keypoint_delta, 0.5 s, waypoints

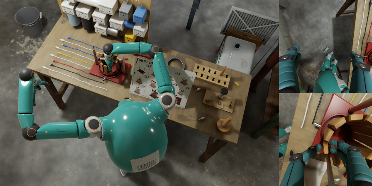R -170 1632 999, -3 100 3, -13 -4 99, 21, tips 0 -19 145, 12 19 147, -12 19 146. L -562 1456 698, 0 100 1, 49 -1 87, 126, tips 0 75 145, 12 -74 147, -12 -74 147. Base. Camera 1771, 2 90 44, 100 -3 0

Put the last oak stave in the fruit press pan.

R509460509495500497509500507t500499501i500500500m500500500 L501500500501500499499499500 B500500500
